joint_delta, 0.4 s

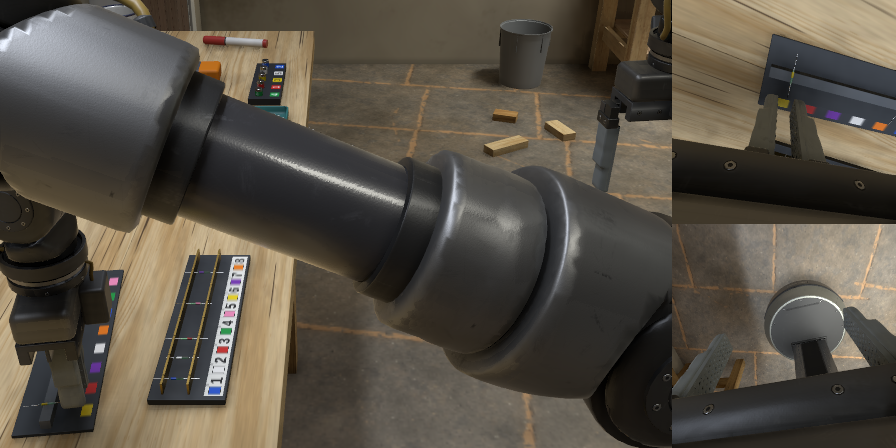R joints 141 -13 -130 97 -30 43 -154, 455 44 1004, 0 0 -100, 0 -100 0, 110. L joints -3 116 -22 104 -59 20 17, 323 645 895, 0 0 -100, 100 3 0, 14. Torso joints 637. Camera -256 476 1397, 85 -11 -51, -12 -99 0

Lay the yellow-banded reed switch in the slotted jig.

L489487506497502488518500
